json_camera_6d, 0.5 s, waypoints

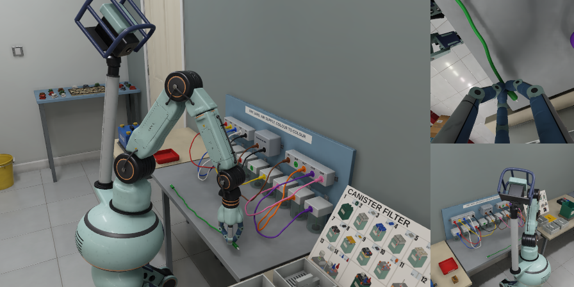R 52 348 1328, 0 93 38, 85 20 -48, 0, tips 0 -2 146, 10 9 146, -6 3 142. Base. Camera 871, 0 -93 -37
{"arm": {"position": [0.052, 0.348, 1.328], "rotation": [0.524, -0.320, 0.790, 0.852, 0.201, -0.484], "gripper": 0.000, "thumb": [0.000, -0.002, 0.146], "index": [0.010, 0.009, 0.146], "middle": [-0.006, 0.003, 0.142]}, "base": [0.000, 0.000, 0.000]}

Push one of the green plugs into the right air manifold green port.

{"arm": {"position": [0.052, 0.348, 1.328], "rotation": [0.524, -0.320, 0.789, 0.851, 0.202, -0.484], "gripper": 0.057, "thumb": [0.000, 0.035, 0.109], "index": [-0.033, -0.019, 0.093], "middle": [0.031, -0.019, 0.097]}, "base": [0.000, 0.000, 0.000]}
